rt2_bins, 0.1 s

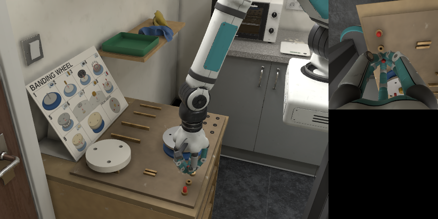R 402 260 918, 0 0 -100, 52 -85 0, 6, tips 0 -11 147, 11 -4 147, 7 9 146, -6 9 147, -10 -3 147. Base. Camera 231 990 1562, 28 -81 -51, -94 -34 2

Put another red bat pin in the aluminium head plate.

0 138 115 134 128 128 136 249 128 128 128 128 128 128 128 128 128 128 128 128 128 128 128 128 128 128
